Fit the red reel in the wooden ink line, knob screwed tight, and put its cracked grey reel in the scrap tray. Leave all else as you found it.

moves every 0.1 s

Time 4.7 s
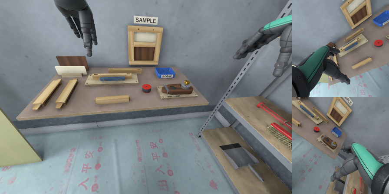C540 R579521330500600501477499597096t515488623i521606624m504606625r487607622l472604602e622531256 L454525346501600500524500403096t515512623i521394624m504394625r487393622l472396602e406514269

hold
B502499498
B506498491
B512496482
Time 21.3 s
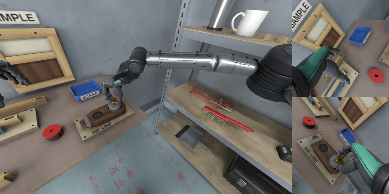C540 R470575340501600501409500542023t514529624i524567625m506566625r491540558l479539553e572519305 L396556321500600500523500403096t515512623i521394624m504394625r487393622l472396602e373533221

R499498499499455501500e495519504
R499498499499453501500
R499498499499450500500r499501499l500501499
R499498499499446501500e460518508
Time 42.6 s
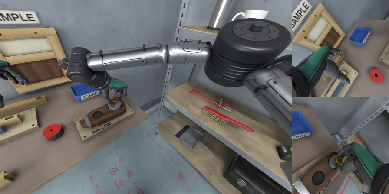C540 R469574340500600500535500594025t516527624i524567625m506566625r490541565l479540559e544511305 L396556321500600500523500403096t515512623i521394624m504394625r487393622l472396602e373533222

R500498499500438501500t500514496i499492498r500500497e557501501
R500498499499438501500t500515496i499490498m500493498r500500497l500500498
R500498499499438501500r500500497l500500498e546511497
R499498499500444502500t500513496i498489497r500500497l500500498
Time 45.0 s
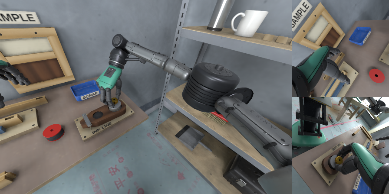C540 R469574340501600500446501416026t516525624i524567626m506566625r490543556l478542550e540532308 L396556321500600500523500403096t515512623i521394624m504394625r487393622l472396602e373533222

R501499499500559500500t501498500i500502500m500502500e572500503
R501499499500561500500t501497500i500504500m500504500
R501499498500558501500t500494500i500507500m500507500r500499504l500498504e554484493
R501500499500554501500t499496500l500499503e538475492
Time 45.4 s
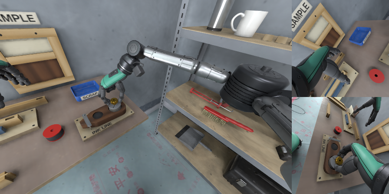C540 R469574340501600500401501483035t516521624i523572626m506571625r490542557l478541551e565530308 L396556321500600500523500403096t515512623i521394624m504394625r487393622l472396602e372533222

R501500499500550501500r500498506l501498505
R500500499500546500500r500499503l501499502
R500500499500545500500l500500502
R500499500500545500500r500500502l500500502e495482498
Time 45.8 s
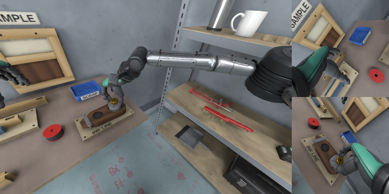C540 R469574340501600500413501549040t516519624i523575626m506574625r490541562l478540556e571519305 L396556321500600500523500403096t515512623i521394624m504394625r487393622l472396602e373533222

R500499500500547500500
R500500500500552499500r500500502l501500502
R500500500500558499500r500500502l501500502
R500500500500562499500r500500502
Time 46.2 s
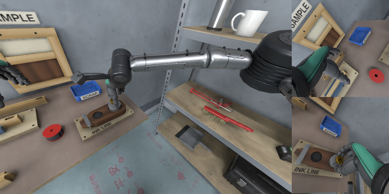C540 R469574340500600499467500594040t515519624i523575626m506574625r490540564l479540558e562513306 L396556321500600500523500403096t515512623i521394624m504394625r487393622l472396602e372533222

R499499501500563499500e444495501
R500499500500563498500r500500501
R500499500500564498500e441504494
R500499499500564498500
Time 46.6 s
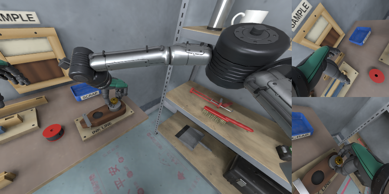C540 R469574340499600500553501585040t515519624i523575626m506574625r490540566l479539559e540513305 L396556321500600500523500403096t515512623i521394624m504394625r487393622l472396602e373533222

R500499499500562498500
R500500498499543499500
hold
R501500499
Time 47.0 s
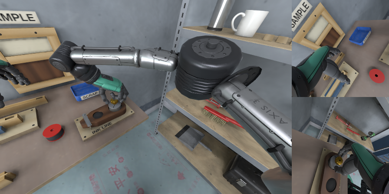C540 R469574340500600500592500539040t515519624i523575626m506574625r490540566l479539559e526519302 L396556321500600500523500403096t515512623i521394624m504394625r487393622l472396602e373533222

R501500499500500500500
R500500499
Rt500502500i500497500m500499501
R499500500500498500500t500507500i500491500m500493501
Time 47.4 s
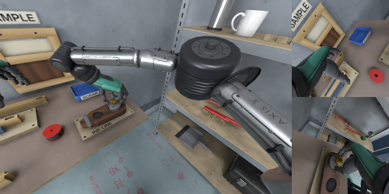C540 R469574340500600500592500539038t516520624i523573626m506574625r490540566l479539559e526519303 L396556321500600500523500403096t515512623i521394624m504394625r487393622l472396602e373533222

R500500500500495500500t499512500i500487500m500488500
R501499500500477500500t499511500m500487500e515486503
R501499500500455500500t500501500i500498499m500494499
R501500499499442500500t500505498i499494498m500498498
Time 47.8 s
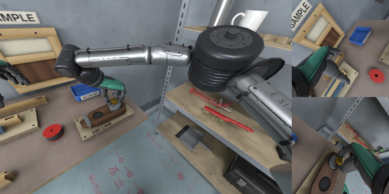C540 R469574340500600500567500574025t516525625i524566626m506564626r490540566l479539559e532514304 L396556321500600500523500403096t515512623i521394624m504394625r487393622l472396602e373533222

R500500499499438501500t501513496i499492497m500496497r500500497l500500498
R499500499499438501500t501519494i499489497m500494497e556495505
R500499498500437501500m500493497r500500497l501500497
R500499498500437501500i498489497r500500497e555506499
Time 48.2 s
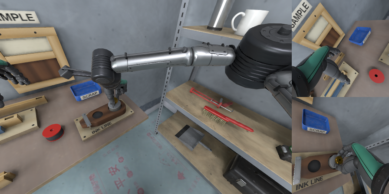C540 R469574340501600500484500599023t516528624i525566626m506565625r490540563l479540556e555512306 L396556321500600500523500403096t515512623i521394624m504394625r487393622l472396602e373533222

R499499498499438502500t500516496i498488497l501501498
R499499498499443502500r500500497l500500498e536515497
R499499498500449502500
R499499498500453501500t502515496m499491497r500501497l500500498
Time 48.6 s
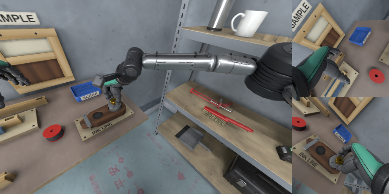C540 R469574340500600501419500559023t514528624i525565626m506565625r490540559l479540554e570518305 L396556321500600500523500403096t515512623i521394624m504394625r487393622l472396602e372533222

R499499498499454501500
R499499499499454501500t504516496m500491497r500501498l500501498e495519504
R500499499499453501500
R500499499499449500500
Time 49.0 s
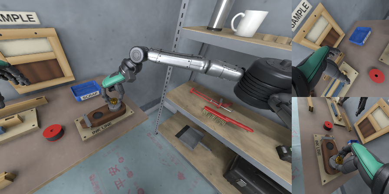C540 R469574340500600501400500496022t515527624i525565626m506565625r490541557l478541552e569526306 L396556321500600500523500403096t515512623i521394624m504394625r487393622l472396602e373533222

R500499499499446500500r500501499l500501499e461517507
R500499499500442501500
R500499499500440501500
R500499499500443501500
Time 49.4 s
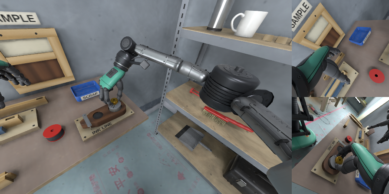C540 R469575340500600500435500424022t516527625i525565626m506564625r490542556l478542551e549532309 L396556321500600500523500403096t515512623i521394624m504394625r487393622l472396602e373533222

R500499500500448500500
R500499500501462499500
R500499500501481499500
R501499500t500517495m500494498r500501499
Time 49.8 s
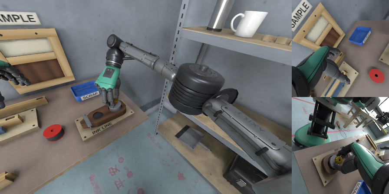C540 R469575340499600500473499404022t517527625i525565626m506564625r490542556l478542551e527531304 L396556321500600500523500403096t515512623i521394624m504394625r487393622l472396602e373533222

hold
hold
R501499500500502500500t500509498i498494499m500497499
R501499500500507500500t501500500i500499500m500499500
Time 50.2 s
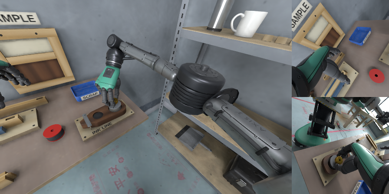C540 R469574340500600500471500404023t516527625i525566626m506565626r490543556l478542551e527531304 L396556321500600500523500403096t515512623i521394624m504394625r487393622l472396602e373533222

R501499500500523500500t501499500i500501500m500501500r500499500e537500512
R500500500500540499500t501498500i500501500
R501500499500553500500t501498500i500502500m500502500e572501511
R501499499500559500500t501497500i500502499m500502499
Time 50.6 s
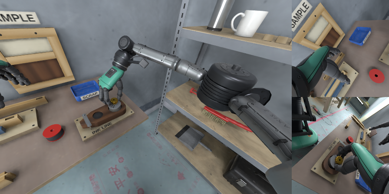C540 R469575340501600501423501436028t517524625i525568626m506567626r490542556l478542551e547532309 L396556321500600500523500403096t515512623i521394624m504394625r487393622l472396602e373533222

R501498498500560501500t500493500i499508499m500508499r500498502l500499503
R500499498500558501500t499495499r500499506e553483493
R500499498500554501500t498497500i499505500r500499505l501498506e539471491
R500499499500550501500
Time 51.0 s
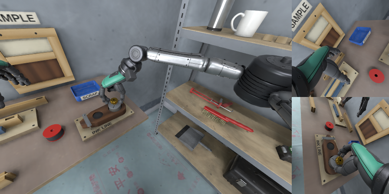C540 R469574340501600500401501511041t516518624i524575626m506574625r490540561l478540556e568525307 L396556321500600500523500403096t515512623i521394624m504394625r487393622l472396602e373533222

R500500499500546501500r500500502l500500503
R500500499500545500500i500499500r500500502l500500502e502469493
R501500498500544500500t500501500r500500502
R500499499500545500500r500500502e487491501
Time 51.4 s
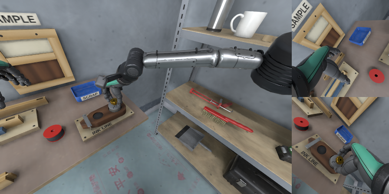C540 R469575340500600500426500568041t515519625i524574626m506574625r490540564l478539559e570513304 L396556322500600500523500403096t515512623i521394624m504394625r487393622l472396602e373533222

R500500500500550499500r500500502l501500501
R499500501500557499500r500500502
R499498501500562499500
R500499500500563499500e444493500
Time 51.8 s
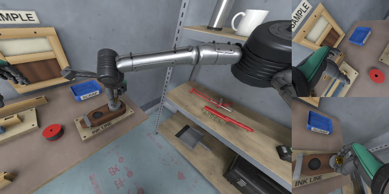C540 R469574340499600500498500600040t515519625i524574626m506574625r490540566l479539559e557511306 L396556321500600500523500403096t515512623i521394624m504394625r487393622l472396602e373533222

R500499499500563499500
R500499500500563498500e441501493
R500501499500563498500
R499499499500562499500
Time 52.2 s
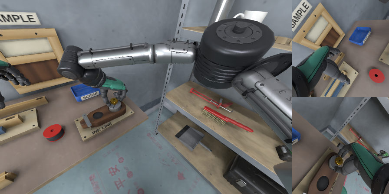C540 R469574340499600501576500565040t515519625i524574626m506574625r490540566l479539559e534512304 L396556321500600500523500403096t515512623i521394624m504394625r487393622l472396602e373533222

R499499498499545499500e465523494
R500500498499521499500
hold
hold
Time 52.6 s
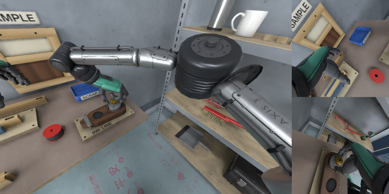C540 R469574340500600500592500539040t515519625i524574626m506574625r490540566l479539559e525518302 L396556321500600500523500403096t515512623i521394624m504394625r487393622l472396602e373533222

R500500499500500500500
R500500500
Rt500505500i500495500m500497501
R501499500500498500500t500511500i500490500m500491501
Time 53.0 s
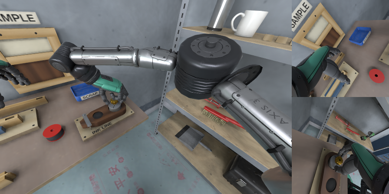C540 R469574340500600500592500539035t515522625i524571626m506573626r490540566l479539559e525518302 L396556321500600500523500403096t515512623i521394624m504394625r487393622l472396602e373533222

R500499500500489500500t500513500i500487500m500488500e509493501
R500499500500468501500t500503499i500498499m500497499e524479503
R501500500500448501500t500505498i499498499m500501499r500500499l500500499
R501500499500439500500t501512496i498495498m500498498r500500497l500500497
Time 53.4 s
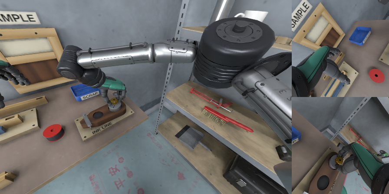C540 R469574340500600500560500580025t516526624i524567625m506567625r490540565l479539559e534512304 L396556321500600500523500403096t515512623i521394624m504394625r487393622l472396602e373533222

R501500499500438500500t501516495i499493498m500494497
R500499499499438501500t500515496i499492498r500500497l501500497
R500499499499437501500t499515496i499490498m500493498r500500497e557505502
R500499499500437501500i499490497l500500498
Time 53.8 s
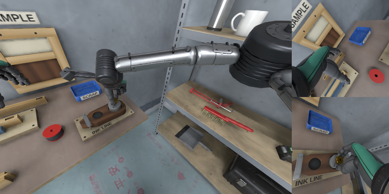C540 R469574340501600500476500597023t516528624i524567626m506567625r491540561l479539555e556511306 L396556321500600500523500403096t515512623i521394624m504394625r487393622l472396602e372533222

R500499499500439502500r499500497l500500498e546512497
R500499499500445502500l500500498
R500499499500451502500t501514496m500492497r500501497l500501498
R499498499499453501500
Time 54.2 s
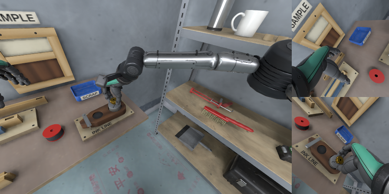C540 R469574340501600501416500554023t514529624i524566625m506567625r490541558l479540553e571517305 L396556321500600500523500403096t515512623i521394624m504394625r487393622l472396602e373533222

R499498500499454501500e502522503
R499498500499454501500t503514496r500501499l500501499e492521505
R499498500500451501500
R499499500500448501500e470522508
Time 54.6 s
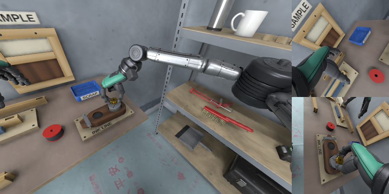C540 R469574340501600500401501489023t515528624i524566625m506566625r490542557l478541552e568526307 L396556321500600500523500403096t515512623i521394624m504394625r487393622l472396602e372533222

R499498500500444501500t502516496r499501499l500501499
R499498500500440501500
R499499500500441501500e432503499
R499499500500446501500
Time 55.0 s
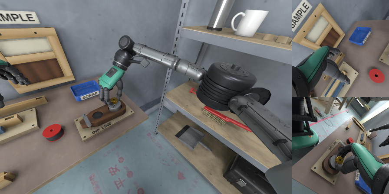C540 R469574340499600500440500420023t516528624i524566625m507566624r490542556l478542551e546531308 L396556321500600500523500403096t515512623i521394624m504394625r487393622l472396602e373533222

R499499500501452500500
R500499499500468499500
hold
hold
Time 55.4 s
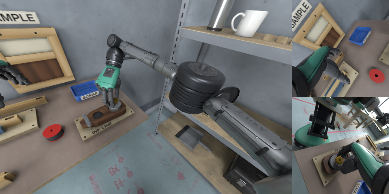C540 R469574340499600499473499404023t517527624i524566625m507565624r490542556l478542551e526530304 L396556321500600500523500403096t515512623i521394624m504394625r487393622l472396602e373533222

R500499500501500499500
hold
Rt499516495i498492498m499494498r500501500
Rt499513496i499493498m499495498
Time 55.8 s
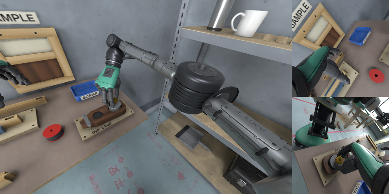C540 R469574340500600500474499404023t517527624i524566625m506565624r490543556l478542551e526530304 L396556321500600500523500403096t515512623i521394624m504394625r487393622l472396602e373533222

R500499500501502500500t500505499i500497500m500498500
R500499500501506500500t500499500i501500500m501500500r500499500
R501499500500522499500t500499500i500501500m501501500
R501499500500540499500t500498500i499502500m500502500e559501514
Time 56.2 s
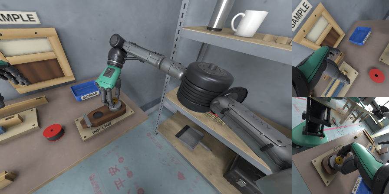C540 R469574340500600500455500411027t516525624i525567625m507566625r490542556l478542551e532531306 L396556321500600500523500403096t515512623i521394624m504394625r487393622l472396602e373533222

R502499500500553500500t500499500i499503500m500503500
R502499499500559500500t500495500i500505500m500506500r500500501l500500501
R501499498500560500500t500494500i500506500m500506500r500499504l500498503e565492497
R501499498500559500500t499495500l501497504
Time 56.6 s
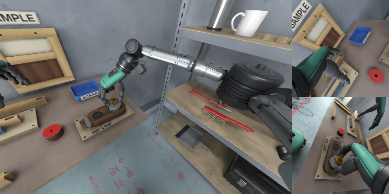C540 R469574340501600500404501472038t516520624i524573625m507573625r490541559l478541553e560530308 L396556321500600500523500403096t515512623i521394624m504394625r487393622l472396602e372533222

R501499498500556501500t499498500m500503501r500499507l501499503e539470491
R501500499500550501500l500500502
R501500500500545501500r500500504l500500502
R500500499500543500500r500500502e500468493
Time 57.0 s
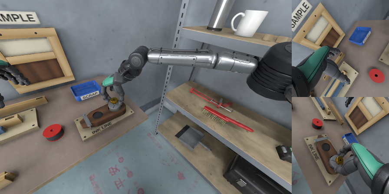C540 R469574340500600500408500540041t515519624i524574625m507575626r490541565l478540556e571518305 L396556321500600500523500403096t515512623i521394624m504394625r487393622l472396602e373533222

R500500499500543500500l500500502
R500499499500544499500r500500501e487490500
R500499500500550499500l500500502
R500500500500557499500l501500501
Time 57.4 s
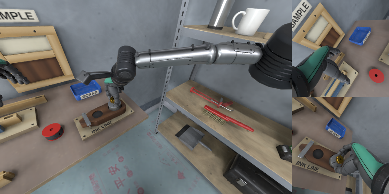C540 R469573339500600499453500588041t515519624i524574625m507575626r490541566l478540558e566510304 L396555321500600500523500403096t515512623i521394624m504394625r487393622l472396602e372532222

R499498501501561499500l501500501
R499499500501561499500e446493500
R500500500500561499500l500499501
R500500499500562499500e442504495
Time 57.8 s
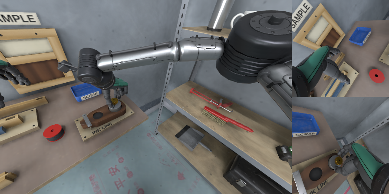C540 R469574341499600500537500593041t515519624i524574625m507575626r490541566l479539559e546509305 L396556322500600500523500403096t515512623i521394624m504394625r487393622l472396602e373533222

R500502499499562498500e443507491
R500500499499559498500
R500499498499539499500
R500499498500517499500
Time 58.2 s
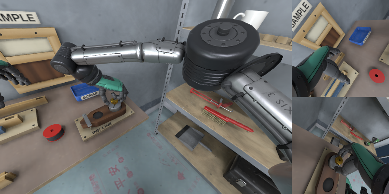C540 R469574340500600500587500550041t515519624i524574625m507575626r490541566l478539560e528513302 L396556321500600500523500403096t515512623i521394624m504394625r487393622l472396602e373533222

R501499499500503500500
hold
hold
R499500500500498500500t500503500i500497500m500497500
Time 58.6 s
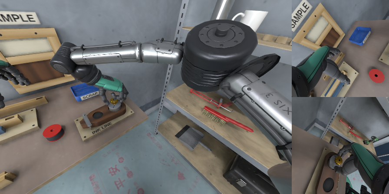C540 R469574340500600500587500549041t515519624i524574625m507575626r490541566l478539560e527513302 L396556321500600500523500403096t515512623i521394624m504394625r487393622l472396602e373533222

R500500500500493500500t500508500i500492500m500491500
R500500500500473500500t500512500i500488500m500487500e520488503
R501500500499453500500t500512500i500488500m500489500
R501500499499442500500t499499500i499497500m500499500
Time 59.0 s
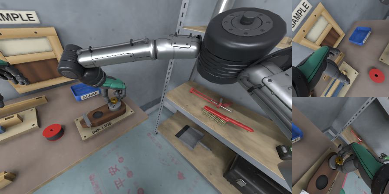C540 R469573340500600500556500583024t516526626i525565626m507565627r490541566l478539560e534509303 L396556321500600500523500403096t515512623i521394624m504394625r487393622l472396602e373533222

R501500499499439501500t500507498i499497499m499497498l501500499e554490506
R500501498500439501500t500514495i498494497m499494496r500500497l501500497
R500500498500439502500t500519494i498491497m499491496e555502501
R500500498499440502500t500517495r500500497l501500497
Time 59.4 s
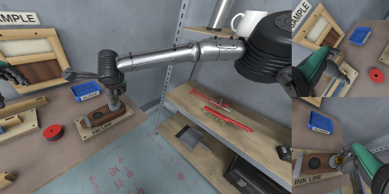C540 R469574340500600500473500596023t516528624i524567626m506565625r490540563l479539557e556508305 L396556321500600500523500403096t515512623i521394624m504394625r487393622l472396602e373533222

R500500498499442501500t500515496i499489497m500491497r500500497l501501497
R499500498500447501500e533517499
R499499498500451502500r500500497l500500498
R499499499499454502500r500500497l500500498
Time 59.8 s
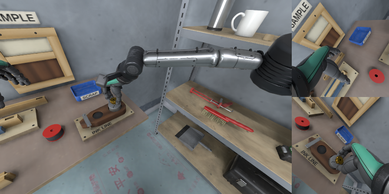C540 R469574340501600501415500553022t513528624i524566626m506566626r490540560l479540554e570514304 L396556321500600500523500403096t515512623i521394624m504394625r487393622l472396602e373533222

R499499499499455501500
R500500499499455501500
R500500499500453501500i498491497r500501498l500501499
R499500500500449501500
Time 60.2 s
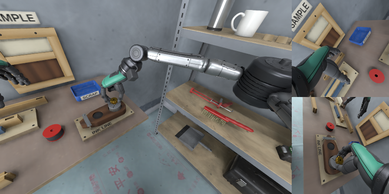C540 R469574340500600500400500490023t513527624i524565625m506565626r490541558l479540552e568526307 L396556321500600500523500403096t515512623i521394624m504394625r487393622l472396602e373533222

R499500500500445501500t504516495l500501499
R499500500500442501500r499501499l500501499e443510505
R500500500500442500500
R500499500501445500500
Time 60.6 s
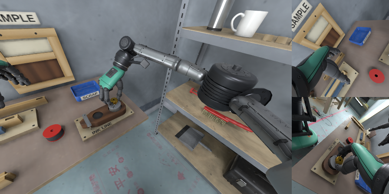C540 R469574340499600500439499421023t515527624i524565625m506564625r490542556l478542551e547532309 L396556321500600500523500403096t515512623i521394624m504394625r487393622l472396602e373533222

R500500501501450500500r500502499
R500500501501467499500
R500499500501486498500
hold
